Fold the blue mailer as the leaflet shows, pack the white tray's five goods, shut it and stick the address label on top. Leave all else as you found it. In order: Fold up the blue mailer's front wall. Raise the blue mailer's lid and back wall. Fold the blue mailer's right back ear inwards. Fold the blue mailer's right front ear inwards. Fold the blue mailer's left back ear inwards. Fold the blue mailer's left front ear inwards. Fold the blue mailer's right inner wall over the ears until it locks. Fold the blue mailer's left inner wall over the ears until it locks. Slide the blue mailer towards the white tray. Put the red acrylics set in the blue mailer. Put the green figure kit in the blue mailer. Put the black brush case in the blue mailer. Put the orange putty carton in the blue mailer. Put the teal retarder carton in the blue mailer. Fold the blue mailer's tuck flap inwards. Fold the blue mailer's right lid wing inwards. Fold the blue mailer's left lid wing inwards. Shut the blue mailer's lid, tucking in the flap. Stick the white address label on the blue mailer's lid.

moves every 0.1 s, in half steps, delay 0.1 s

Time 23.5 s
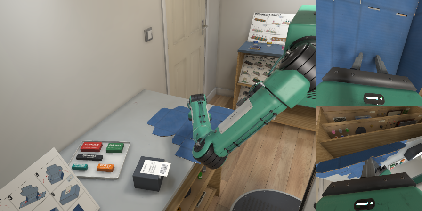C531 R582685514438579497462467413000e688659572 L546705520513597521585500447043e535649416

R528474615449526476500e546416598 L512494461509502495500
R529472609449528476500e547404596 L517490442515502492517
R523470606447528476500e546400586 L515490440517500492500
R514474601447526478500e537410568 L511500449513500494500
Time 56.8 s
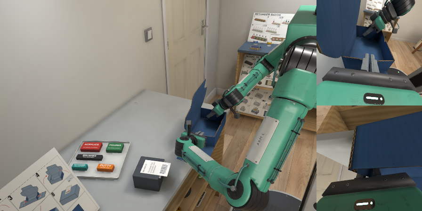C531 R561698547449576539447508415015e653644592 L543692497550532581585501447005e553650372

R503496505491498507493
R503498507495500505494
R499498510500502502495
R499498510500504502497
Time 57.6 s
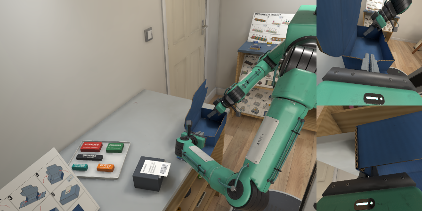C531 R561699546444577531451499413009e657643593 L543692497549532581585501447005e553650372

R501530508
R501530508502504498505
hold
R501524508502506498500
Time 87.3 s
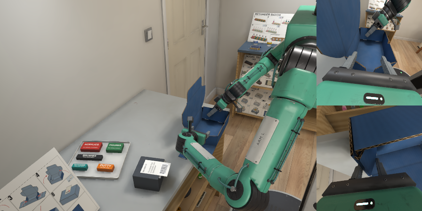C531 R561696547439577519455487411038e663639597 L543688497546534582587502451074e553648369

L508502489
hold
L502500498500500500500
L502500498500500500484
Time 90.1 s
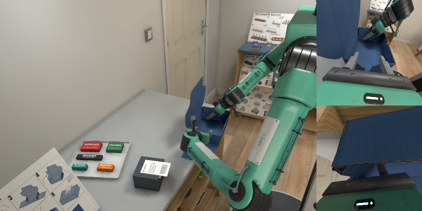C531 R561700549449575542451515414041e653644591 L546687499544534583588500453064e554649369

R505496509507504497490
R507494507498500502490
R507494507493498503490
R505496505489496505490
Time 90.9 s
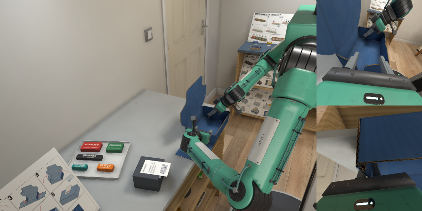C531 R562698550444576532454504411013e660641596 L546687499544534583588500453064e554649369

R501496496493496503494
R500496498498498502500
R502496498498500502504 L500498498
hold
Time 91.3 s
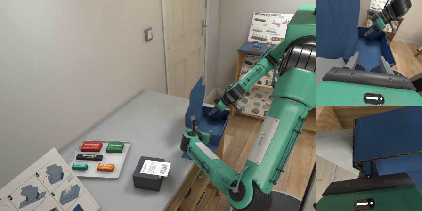C531 R562698550442576529455500411013e661640596 L546687499544534583588500453064e554649369

R502498500
R502498500500500500497
hold
hold
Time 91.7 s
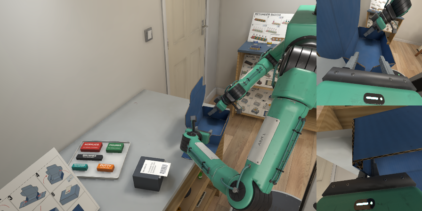C531 R562698550442577529455500411011e661640596 L546687499544534583588500453064e554649369

R502502500 L503498494500498500506
R502504500 L502496488500496500513
R502506498 L502496486500496500500
R502506498 L504496488500496500500
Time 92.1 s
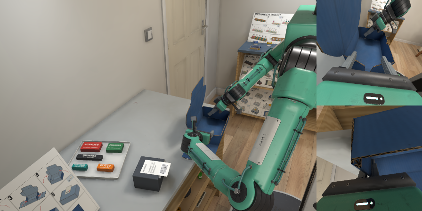C531 R562699550442576529455500411011e661640596 L546687497543534584589500455077e555648366

L503502494
L502506498
R502500500500500500503 L502508500
L504508501500500502494
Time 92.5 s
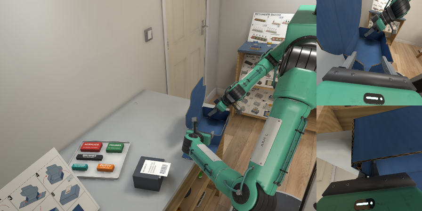C531 R562699550442576529455500411014e661640596 L546687496542534584590499456076e556648366

L504510503
L504508503
L504508503500502502495
hold
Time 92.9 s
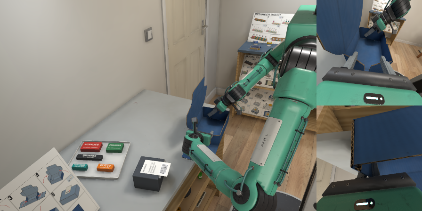C531 R562699550442576529455500411014e661640596 L546688497542534584590500456065e556648366

L504506501
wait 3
L504506499496498497500
R502498502 L506506499495498495497
hold
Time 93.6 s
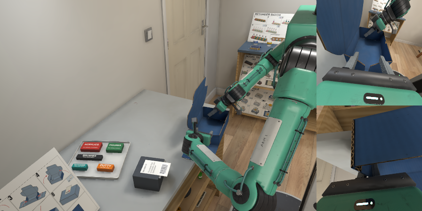C531 R562699550442576529455500411014e661640596 L547688497542534584590498456064e556648366

hold
hold
R502498500500498500486
hold
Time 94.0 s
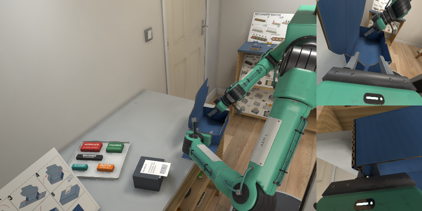C531 R562699550442576528455500410009e662640596 L547688497542534584590497456061e556648366

hold
R502498498500500500500
hold
R502500498500500500500
R502504500500500500506
R502510500
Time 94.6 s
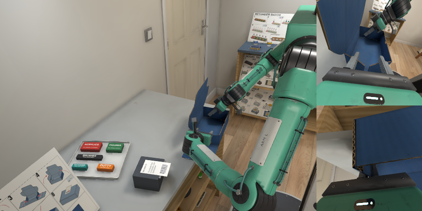C531 R562699550442576529455500410008e662640596 L547688497542534584590497456062e556648366

R502516500
R502524500
R502528500
hold
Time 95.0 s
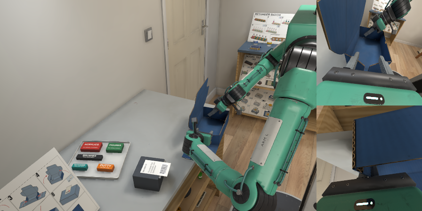C531 R562700550442576529455500410009e662641596 L547688497542534584590497456062e556648366

R502524500
R502522500
hold
hold
R502528500
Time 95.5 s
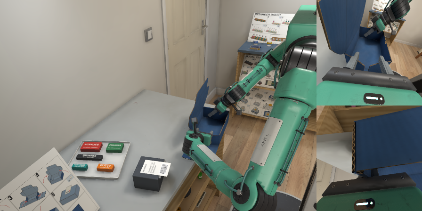C531 R562700550443577529455500411009e661641596 L547688497542534584590497456061e556648366

R502536500502500500500
R504536503508500497500
R503534507515500496515
R503534507514500498505
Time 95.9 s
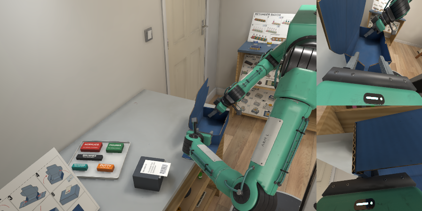C531 R563701550446578530456505410024e660641595 L547688497542534584590497456061e556648367

R503532507510502501500
hold
hold
hold
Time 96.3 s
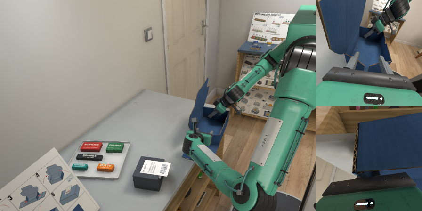C531 R563702550447579530457506410014e659641595 L547688497542534584590497456062e556648366

R499526504
R498516502500502512500e508506497
R496504499494502515500e514500502
R496496499
R498490502503502510500
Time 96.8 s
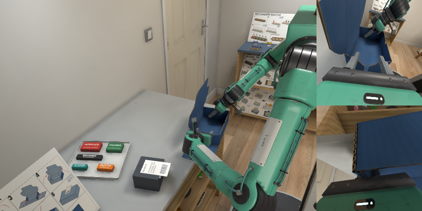C531 R563701550445579527456501410014e660640596 L547688497542534584590497456061e556648366

R500490502
hold
hold
hold
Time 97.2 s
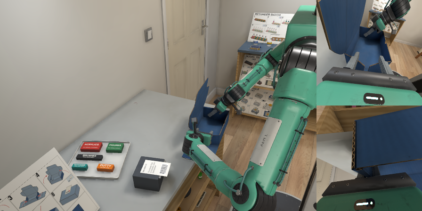C531 R562700550443577528456500410014e661640596 L547688497542534584590497456061e556648366

R500500500500500502485 L499492496
L495482491500504502503
R502500500 L486482486499508504500
L479492479497512504500
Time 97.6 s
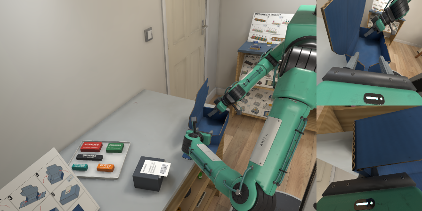C531 R562700550442577528456500410009e662640596 L546686496543535583589498454064e554646365

R504500501500504500500 L477498476497514504500
R504500501500508500500 L479502481499512504504
R506500499502510500500 L481516489499508504500
R506500499502512500500 L484530498
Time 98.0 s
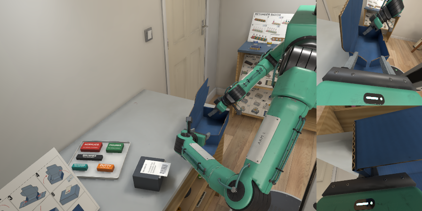C531 R563700551443577530452500412009e662642595 L541686491549537579585500447068e551645366

R506500501500512500500 L489538505
R504500503500510500500 L491538507
R504506501 L495524503
R502510500 L502506502
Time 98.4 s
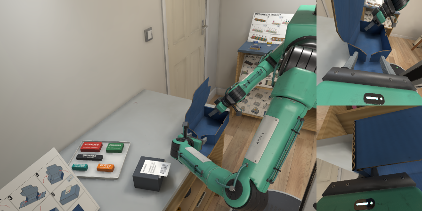C531 R564700551446577535446500416009e661643593 L538694492550537578584500446068e552648370

R502512500 L512500514
L520502529
L523502538
L523502538500500500503
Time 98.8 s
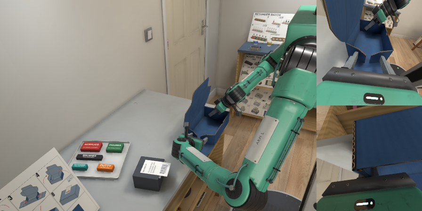C531 R564700551446577535446500416009e661643593 L541694496550537578584500446068e552650373

L523502536500500500503
L525500538500500500505
L527500538
L523498536500500500512
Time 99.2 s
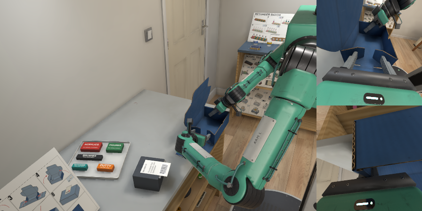C531 R564700551446577535446500416009e661643593 L545695504550537578584500446076e552653378

L520498531
L517500523500500500522
L510500512
hold
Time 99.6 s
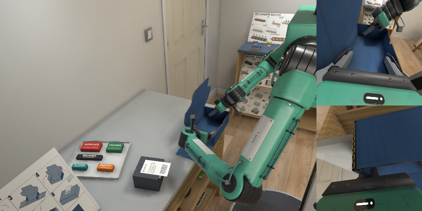C531 R563700551446577535446500416009e661643593 L549695510550537578584500446110e553655382

hold
hold
hold
L500498500500500500490
L497490493500500500490
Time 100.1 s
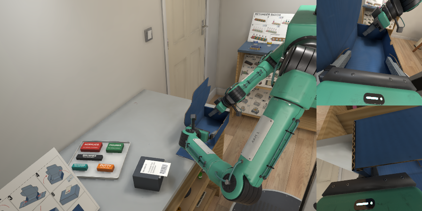C531 R563700551446577535446500416009e661643593 L549695510550537578584500446106e553655382

L490480484500500502490
L487470478500500502483
L487462478500500500490
L487460480500500498497
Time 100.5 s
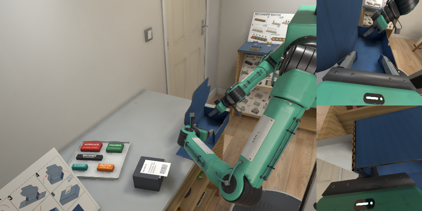C531 R563700551446577535446500416009e661643593 L546688505550538578584500446082e551651377

R504512501 L486458482500500500503
L477466495
L467474507500500500505
L462478513
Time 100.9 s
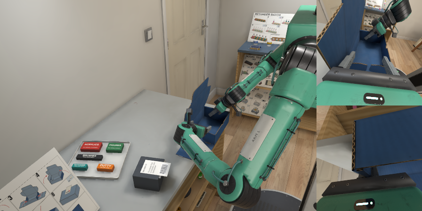C531 R564700551446577535446500416009e661643593 L542682504550538578584500446090e547648376

L464482513
L477486509
L490494497499502506482
L501498464496516530500e477466474
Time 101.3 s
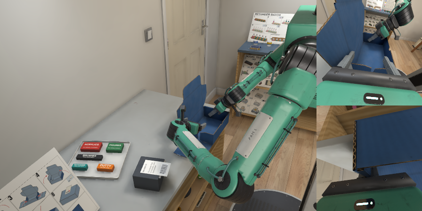C531 R563700551447577536444500417009e661644593 L536680506550539577584501445077e545647378

L510498429492532557476
L513498411488540571500
L513500411488542571485
L514504417486544571500
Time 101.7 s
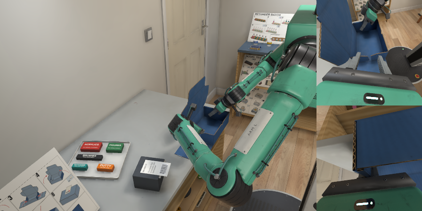C531 R563700551446577535445500416009e661643593 L538680488544566561558530425038e538634366

L515510423486544571496
L520518434486542571500
L522524443488542571495
L524528449488542571500
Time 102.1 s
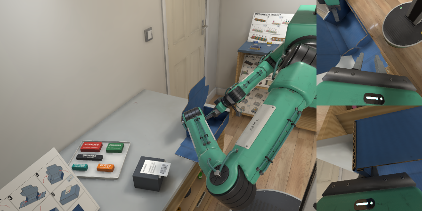C531 R563700551446577535445500416009e661643593 L542683473518588543510542410029e537625358

L523530451486542571495
L523528453486542571500
L523528455488542571496
L518534460488536567500
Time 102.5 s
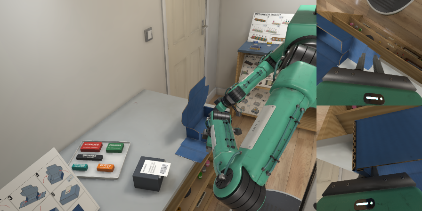C531 R563700551446577535446500416009e661643593 L547690463482592535462526411020e542625353

L509544467491530561500
L497564479496518544500
L490580488500506528500
L491554495
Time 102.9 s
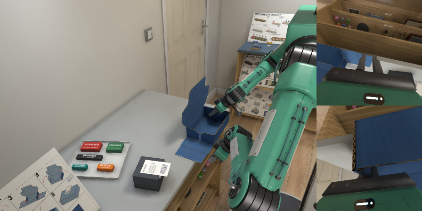C531 R563700551446577535446500416009e661643593 L547703458457583536444507418020e551631352

L498518498501498504500
R504512501500500500500
hold
L500502502
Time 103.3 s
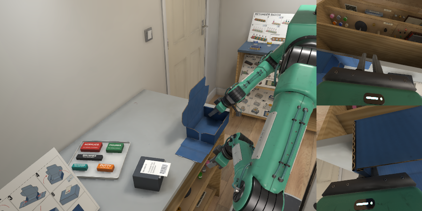C531 R563700551446577535446500416009e661643593 L546706457455582537444507417020e552632352

L493520507
L484536510e495514518
L480540513e493516519
L477534517
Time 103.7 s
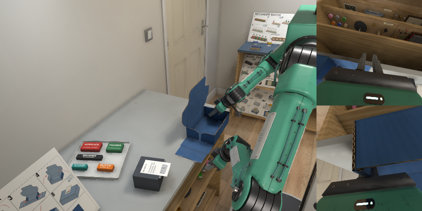C531 R563700551446577535446500416009e661643593 L543712459455582536444507417020e551635354

L473518518
L471498520502500498500
L480468511509504493500
L492440503518508488500
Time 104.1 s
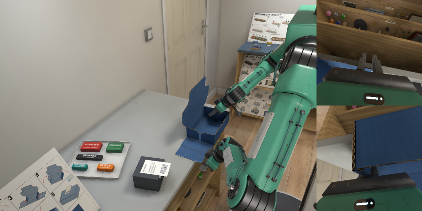C531 R563700551446577535446500416009e661644593 L538712463457581539444510418020e549634356

L501428504524510485500
L506426513529510484500
L515428524531510484500e482446473
L517432535531512484512
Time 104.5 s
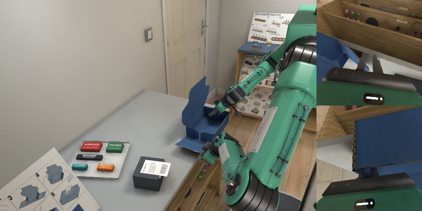C531 R563700551446577535445499417009e661644593 L539697465470576557441532426020e545622348

L511440546527510484500
L502450555522508487520
L487464561
L473476561502500500527
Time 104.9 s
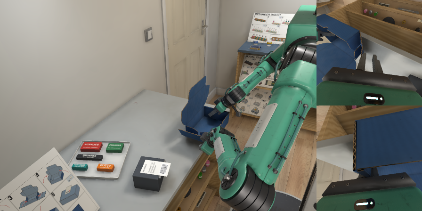C531 R563700551447577536443500418009e661644593 L539687476480569570440548436039e541620350

L465482564495498503500
L462486565491496505509
L468488564489496506500
L475490561487494508500e471536575
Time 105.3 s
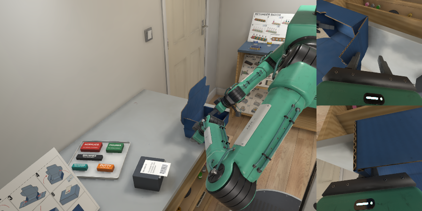C531 R563700551446577536444500417009e661644593 L531684489477572565440542432056e535627363

L491498551486494510500
L506504545488494510500
L519518539493494509500
L521528535499496508493
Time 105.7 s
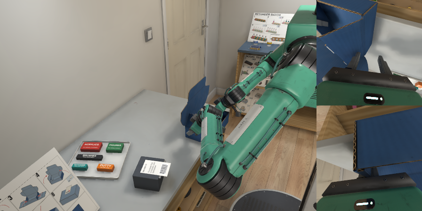C531 R563700551447577536444500417009e661644593 L531685499469575558440532427055e533636376

L520536531499496508500
L517542525493496509490
L516550516482492516500
L509554505471486522503e519544565
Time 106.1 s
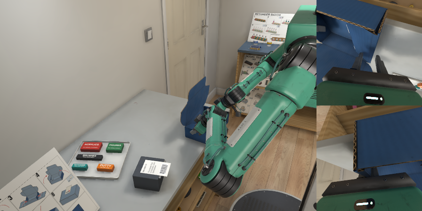C531 R563700551447577536444500417009e661644593 L535693505461575553441524423038e538645385

L503546507464484527500e517542581
L497534510461482529503e515540591
L494518501464482525500
L493508491467486521497
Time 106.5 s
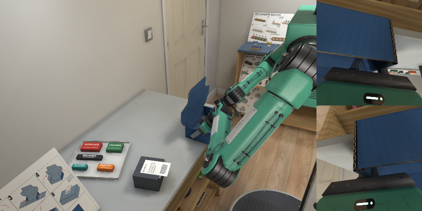C531 R563700551446577536444500417009e661644593 L534700506441576528449492414044e541653402

L494502487480492513495
L495498491493496505490
L493498491500498500500
L495498493503500496490
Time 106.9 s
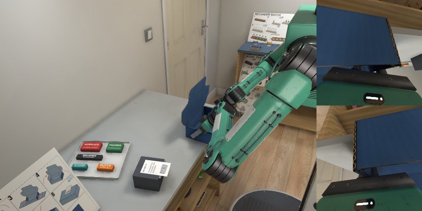C531 R563700551446576535445500417009e661644593 L534700504437575521452483414033e542654404

L495496493507502495490
L497498495509502493490
L497498495511504492490
L498496498511504492491
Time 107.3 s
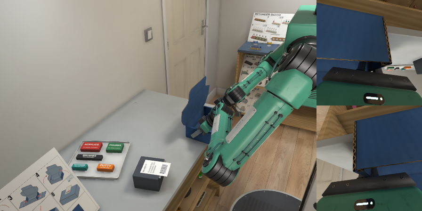C531 R563700551446576535445500417009e661644593 L533699503442576529448493415014e541652398

L500496498511504494493
L498496498507502497495
L496498497502500500495
L496498497502498500497
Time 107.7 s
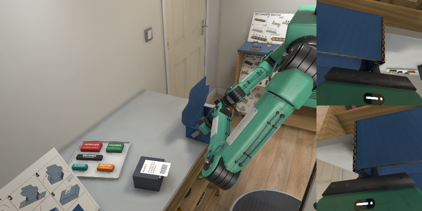C531 R563700551446576535445499417009e661644593 L534699504446577535445500416009e540651395

L496506497e496496499
L496514497
L496522497
L496530497
